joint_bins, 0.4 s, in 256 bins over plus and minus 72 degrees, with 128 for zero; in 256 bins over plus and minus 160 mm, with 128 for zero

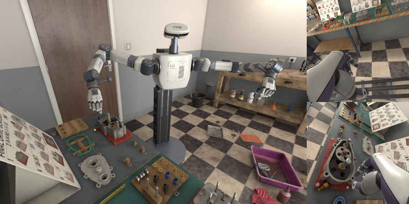R joints 60 128 -82 111 124 -36 -36, 287 -595 966, 1 -1 -100, 100 7 1, 5, tips 15 32 125, 15 62 125, 6 43 74, -10 40 66, -21 39 60. L joints 74 73 -63 85 116 -75 -24, 533 380 1024, -19 -24 -95, -77 64 -1, 41, tips 15 -8 124, 15 -85 126, 7 -44 74, -10 -40 66, -22 -39 60. Torso joints 669. Base. Camera 1119 -567 1379, -85 32 -41, 35 94 1

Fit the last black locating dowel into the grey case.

154 131 108 110 142 88 63 14 128 128 128 128 128 128 128 128 128 128 128 128 128 128 128 128 128 128 128 128 128 128 110 128 128 128 128 128 128 128 128 128 128 128 128 128 128 128 128 128 128 128
